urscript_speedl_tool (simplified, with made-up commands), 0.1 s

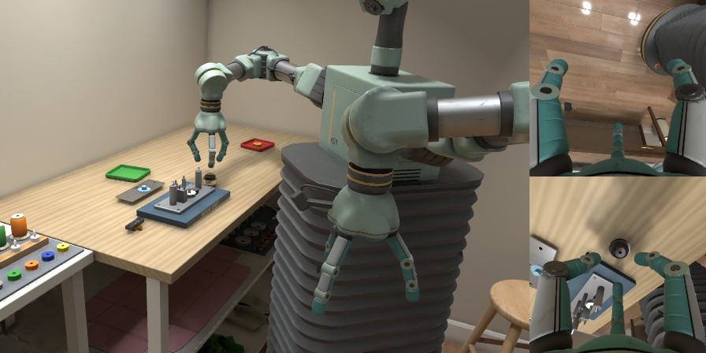R -137 468 1367, 0 100 -1, 96 0 -28, 56, tips 0 -36 147, 31 18 147, -31 18 146. L 153 379 597, 0 100 0, -29 0 96, 142, tips 0 82 147, 71 -41 147, -71 -41 147. Base. Camera 555, 2 35 94, 100 -6 0

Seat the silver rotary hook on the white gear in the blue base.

right: speedl(in_tool([0.006, 0.003, 0.028, -0.02, 0.01, -0.05]), a=5)
right: rq_move(154)
right: set_thumb([0.000, 0.000, 0.000])
right: set_index([0.000, 0.000, 0.000])
right: set_middle([0.000, 0.000, 0.000])
left: speedl(in_tool([0.000, 0.000, 0.000, 0.00, 0.00, 0.00]), a=5)
left: rq_move(0)
left: set_thumb([0.000, 0.000, 0.000])
left: set_index([0.000, 0.000, 0.000])
left: set_middle([0.000, 0.000, 0.000])
set_base([0.000, 0.000, 0.00])
